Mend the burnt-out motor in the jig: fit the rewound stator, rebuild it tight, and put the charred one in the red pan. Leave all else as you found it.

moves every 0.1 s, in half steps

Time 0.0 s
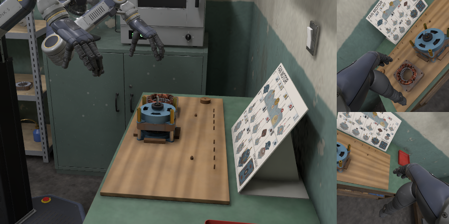C522 R443580522500600500591500458096t515488623i521606624m504606625r487607622l472604602e360575509 L481599625500600500409500542096t515512623i521394624m504394625r487393622l472396602e403590610

R499498503 L499500503
Lm500502500
Li498500500m500519499r500511501l500502501
Li496500500m500544485r500542494l502524507
Li495500500m501554462r502563467l506554496
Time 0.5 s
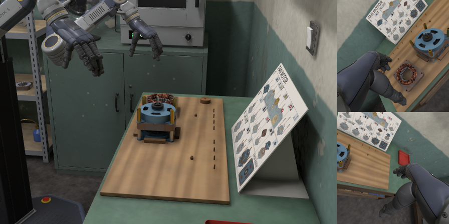C522 R443580522500600500591500458096t515488623i521606624m504606625r487607622l472604602e360575509 L481599625500600500409500542085t515512623i518395624m504430616r487426619l473413608e403590610

Lm502539457r503548448l507560467
Li498500500m501515471l504536455
Ll501509467
Lm501501494l500499488
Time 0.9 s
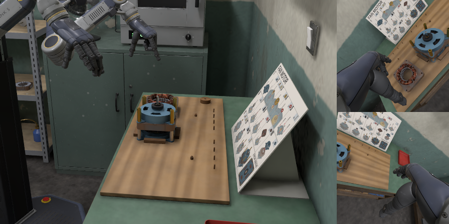C522 R443580522500600500591500458096t515488623i521606624m504606625r487607622l472604602e360575509 L481599625500600500409500542072t515512623i515395624m506456578r490460570l478462564e403590610

Lm501500496r500500495l501499495
Rm500498500 Ll501499497
Ri498500500m500481499r500489501l500498501 Lm500500499r500500498
Ri496500500m500456485r500458494l502476507 Lr500500499l500500499
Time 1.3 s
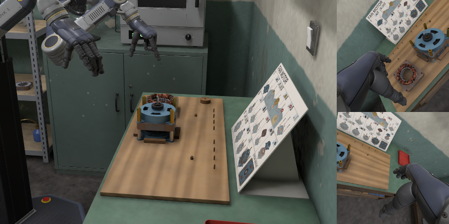C522 R443580522500600500591500458096t515488623i520606624m504592625r487598623l472602604e360575509 L481599625500600500409500542072t515512623i515394624m506456575r490460567l479461560e403590610

Ri495500500m502446462r502437467l506446496
Rm502461457r503452448l507440467
Ri498500500m502485471l504464455
Rm501496488l501491467
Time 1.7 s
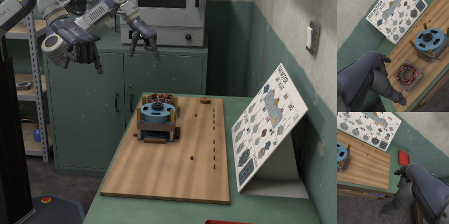C522 R443580522500600500591500458071t515488623i515605624m506544579r490540572l478537569e360575509 L481599625500600500409500542072t515512623i515394624m506456575r490460566l479461560e403590610

Rm500499494l500501488
Rm500500496r500501495l501501495
Rl501501496 L499496503
Rr500500498 L504490498498502496500
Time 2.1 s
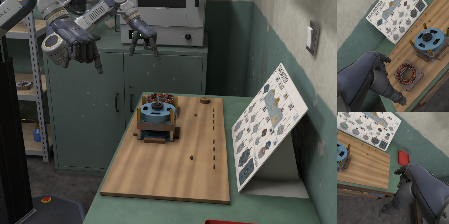C522 R443580522500600500591500458072t515488623i515606624m506544575r490541566l479539560e360575509 L481599625500600500409500542072t515512623i515394624m506456575r490460566l479461560e403590610

Rr500500499l500500499 L513480490497506493500e512502503
L520468480494512487500e520504506
L527458473495516483500e526504509
L532446464495520478500e531502511
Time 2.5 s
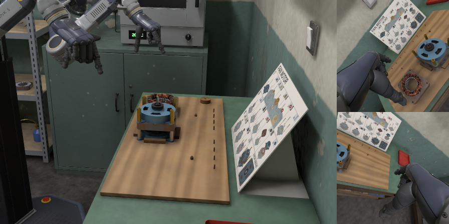C522 R443580522500600500591500458072t515488623i515606624m506544575r490540566l479539559e360575509 L487591619511599496414511550072t515512623i515394624m506456575r490460566l479461560e407590611

L532434458493524475500e537502515
L529426451493528473500e543504518
L526424445495532469500e547506523
L519424439497536468500e549506527
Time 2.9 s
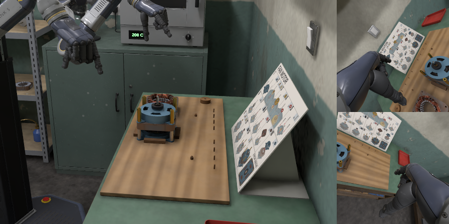C522 R443580522500600500591500458072t515488623i515606624m506544575r490540566l479539559e360575509 L494574607530595489433530568072t515512623i515394624m506456575r490460566l479461560e416591615

L509426435500540470500e553504532
L500436435504544470500e555504537
L491450434508546473500e558504543
L483468435510548478500e557504547
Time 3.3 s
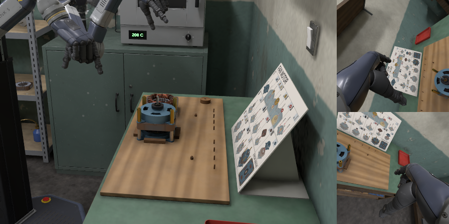C522 R443580522500600500591500458072t515488623i515606624m506544575r490540566l479539559e360575509 L494561591544588481466536587072t515512623i515394624m506456575r490460566l479461560e428591623

L476488440514548483500e555504552
L473508448517548488500e553502558
L471528458519546494500e550502561
L471546469522544499500e547502563
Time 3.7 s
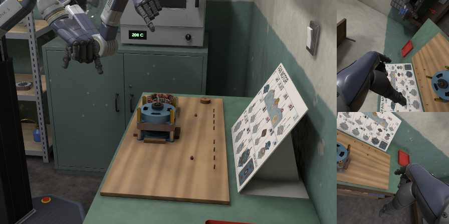C522 R443580522500600500591500458072t515488623i515606624m506544575r490540566l479539559e360575509 L489563580545587478497525597072t515512623i515394624m506456575r490460566l479461560e440592635

L472560481522542506500e542500562
L474570496523538512500e538498562
L477576508522532516500e531498563
L479576518520526520500e528496560
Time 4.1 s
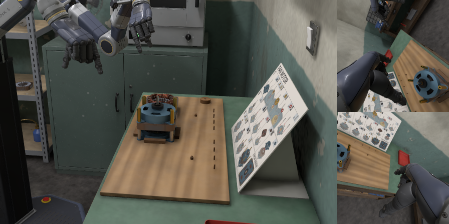C522 R443580522500600500591500458072t515488623i515606624m506544575r490540566l479539559e360575509 L483581579530594485526507596072t515512623i515394624m506456575r490460566l479461560e448592649

L481574526518522523500e523496558
L483568531517520523500e520494552
L486562534514516522500e516494547
L489554535511510521500e511496541
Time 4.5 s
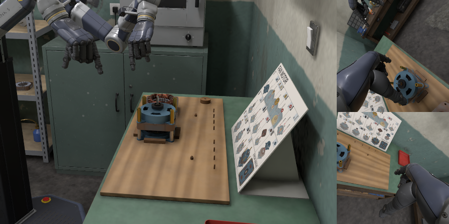C522 R443580522500600500591500458072t515488623i515606624m506544575r490540566l479539559e360575509 L479596585513599494538501592072t515512623i515394624m506456575r490460566l479461560e452591661

L490544533511506519500e508496534
L490534528509506516500e507496525
L494524520506504513500e506496519
L496516515504502509500e504496514
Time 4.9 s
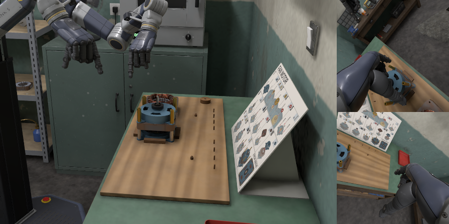C522 R443580522500600500591500458072t515488623i515606624m506544575r490540566l479539559e360575509 L477603591501600500541500591072t515512623i515394624m506456575r490460566l479461560e453591667

hold
L497500503
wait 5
L498498505
hold
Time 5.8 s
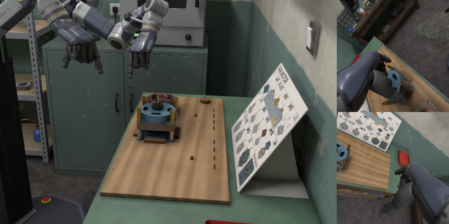C522 R443580522500600500591500458072t515488623i515606624m506544575r490540566l479539559e360575509 L477604591500600500542500591072t515512623i515394624m506456575r490460566l479461560e454590668

L497498503
hold
hold
B501498502
B507492508
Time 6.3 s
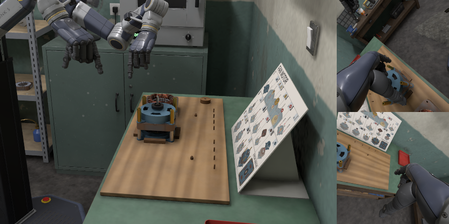C522 R443580522500600500591500459072t515488623i515606624m506544575r490540566l479539559e360575509 L477604592500600500542500591072t515512623i515394624m506456575r490460566l479461560e454591668

B516483519
B525474529
B533467538
B539461544
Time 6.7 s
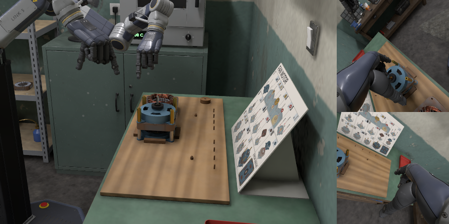C522 R457580517500600500594500466072t515488623i515606624m506544575r490540566l479539559e376575496 L485604589500600500534500594072t515512623i515394624m506456575r490460566l479461560e456590663

B542458547
B542457548
B541459547
R494496507 B537463543
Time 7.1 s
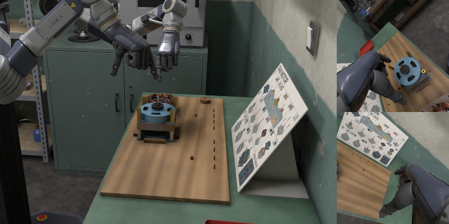C522 R483581509500600501598500480072t515488623i515606624m506544575r490540566l479539559e406575478 L501604584500600501520499598072t515512623i515394624m506456575r490460566l479461560e460590654

B530470535
B522477526
B513486516
hold
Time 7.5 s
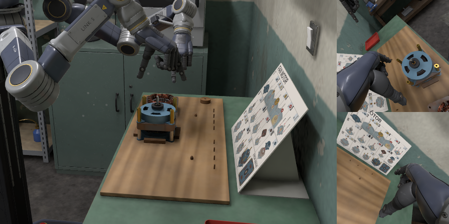C522 R499581507499600501599501489072t515488623i515606624m506544575r490540566l479539559e424575469 L510604584500600501511499599072t515512623i515394624m506456575r490460566l479461560e463591650

hold
hold
hold
hold
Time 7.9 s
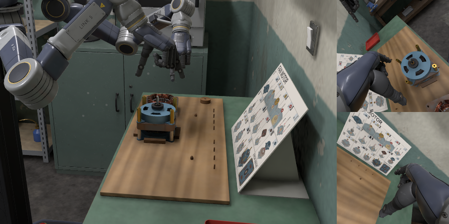C522 R498580509500600500599500489072t515488623i515606624m506544575r490540566l479539559e424575469 L509603585500600500511500599072t515512623i515394624m506456575r490460566l479461560e463591650

hold
hold
hold
hold
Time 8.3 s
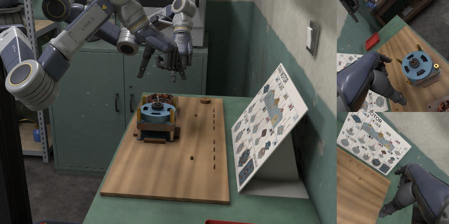C522 R498581508500600500599500489072t515488623i515606624m506544575r490540566l479539559e424575469 L510604584500600500511500599072t515512623i515394624m506456575r490460566l479461560e463590650

hold
R496506511500498500500t500505501i500495501 L498502501t500495501i500505501
R491514524500494500500t500512502i500489502 L498504501t500488502i500511502
R483526542500488500500t500513501i500487501 L498506501t500487501i500513501
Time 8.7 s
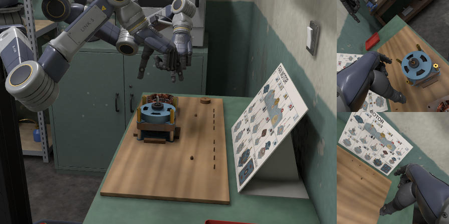C522 R497582510500600500600500491063t515494624i515599625m506544575r490540566l479539559e424576470 L509604584500600500511500599063t515506624i515401625m506456575r490460566l479461560e463591650

R477536558500482500500t500512500i500487500 L499508503t500488500i500513500
R474544570500478500500t500510500i500489500 L497512503t500490500i500511500
R472548575500478500500t500511500i500488500e502532514 L497514503t500489500i500512500
R470550576500478500500t500512500i500488500e503528516 L499518503t500488500i500512500
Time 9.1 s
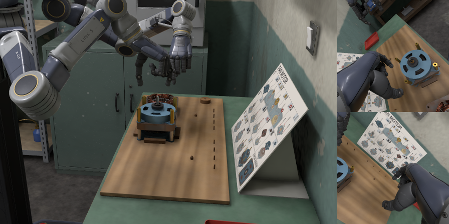C522 R492592525500600500600500506039t515509625i515583626m506544575r490540566l479539559e424583473 L509607584500600500511500599039t515491625i515417626m506456575r490460566l479461560e462592650

R470548576500476500500t500510500i500488500 L499520503t500490500i500512500
R471548578500476500500t500509500i500488500 L496522502t500491500i500512500
R471550578500478500500t500509500i500495500 L496522502t500491500i500505500
R471550578502478499500t500510500i500494500 L499520503t500490500i500506500
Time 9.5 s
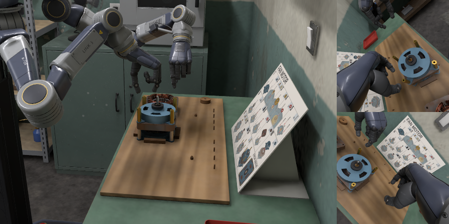C522 R486603542500600500597500524020t515521625i515569626m506544575r490540566l479539559e425591477 L509612585500600500511500599020t515479625i515431626m506457574r490460566l479461560e461595650

R471548574502478499500t501512497i502485496m500500499r500500499l500500499e505526522 L499516503t500495498i500508498m500500499
R471546569500478500500t500502500i500497500r499500500l501500500e507520521 L498512501t502477492i504528490m500500497r500499498l500499498
R474540561500480500500t501513496i501489496m500500499r500500499l500500499e507520521 L498510501t501493498i501507498m500500499r500499500l500500499
R481528547502486499500t503529488i504475488m500500497r500500497l500501498e505516517 L496508502t502480493i503515494m500500499r500500498l500500498
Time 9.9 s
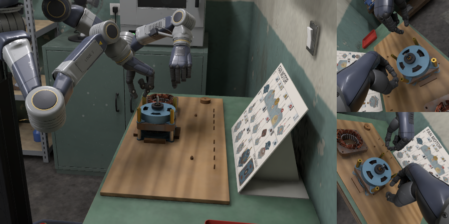C522 R481613557500600500592500539005t516532623i516560624m506544574r490540565l479539559e427596482 L510615585500600500511500599000t516462621i518450620m506456572r490459565l479461559e460596650

R489518529500492500500t499497501i499506501m500500501r500500501l500500501 L496504502t499509504i498485505m500500502r500500501l500500501
R493508514
Rm500500502r500500502
hold
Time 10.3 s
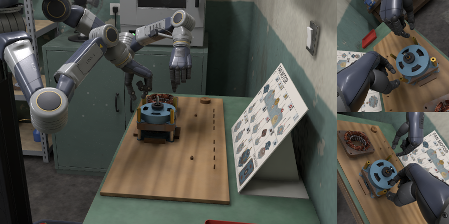C522 R479616561500600500590500543009t515530624i516564625m506544574r490540566l479539560e427597484 L510616585500600500511500599009t515470624i516436625m506456574r490459566l478461559e459597650

Lt500502500i499499500
hold
hold
hold
R497498499
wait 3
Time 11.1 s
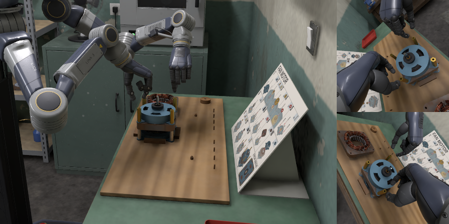C522 R479616561500600500591500542011t515528624i515565625m506544574r490540566l479539560e427597484 L509616585500600500511500599011t515472624i515435625m506456574r490459566l478461559e459597650

R498508501t501503499i500499500 L498508501t500499500
R498518501t501508498i501494499m500500498r500500498l500500498 L498520501498500501500
R498530501t500503500i500499500m500500499r500500499l500500499 L497530499
R497536499t500507499i500495499m500500498r500500498l500500499 L499534498500498500500
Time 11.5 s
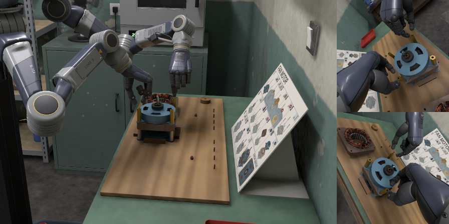C522 R479621561500600500591500542005t515533624i516562625m506544573r490540565l478539559e425599484 L510621585500600500511500599010t515471624i515435625m506456574r490459566l478461559e458599650

R497532499502498499500t499495501i499503501m500500501r500500501l500500501 L497532499
R498526501 L497526499
R498522501t500494501 L498520501
R498516501t500503500i500497500 L498518501t499496500i500504500
